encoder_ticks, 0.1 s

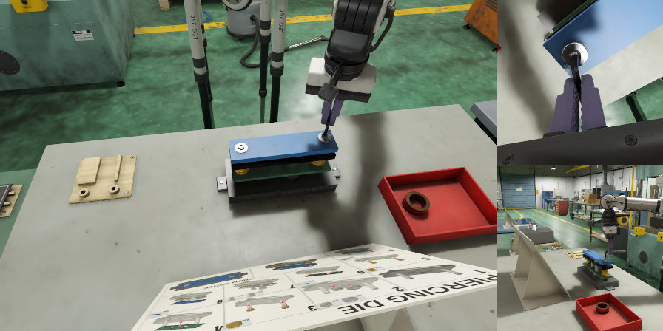R joints -61 108 85 93 71 98 -11, 739 124 168, -7 3 -100, -38 -93 -1, 5. Torso joints 613. Base. Camera 1155 -94 568, -62 8 -78, 13 99 -1
1350,3277,3020,3104,2859,3161,1928,5,613,0,0,2048

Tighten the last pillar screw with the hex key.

1350,3277,3021,3104,2859,3159,1922,18,613,0,0,2048
